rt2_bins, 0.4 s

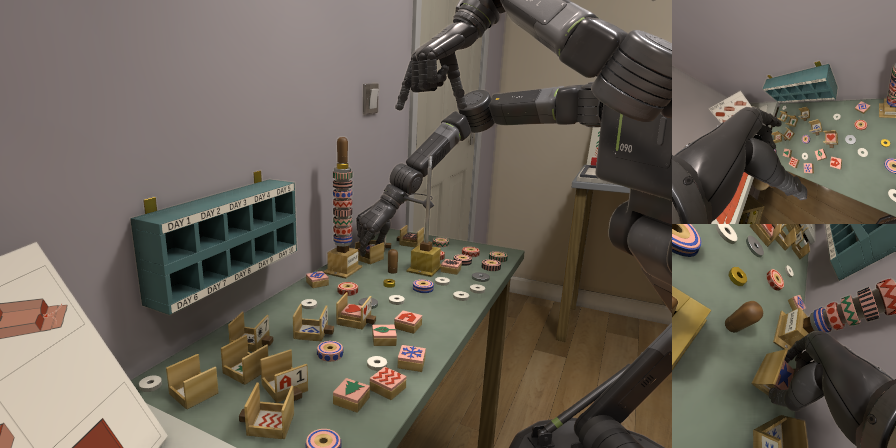R 561 -370 31, 16 -23 -96, 81 59 0, 28, tips 15 16 124, 15 74 126, 7 45 63, -10 43 56, -22 42 51. L 541 20 450, 0 0 -100, -100 0 0, 72, tips 15 12 123, 15 -105 124, 6 -43 74, -10 -40 66, -21 -39 59. Base. Camera 855 898 499, -15 -95 -29, -99 16 -1

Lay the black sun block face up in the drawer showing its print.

0 127 128 144 128 128 128 160 128 124 128 128 133 128 128 128 132 128 126 131 128 127 130 128 128 128 128 128 128 65 128 128 128 128 128 128 128 128 128 128 128 128 128 128 128 128 128 128
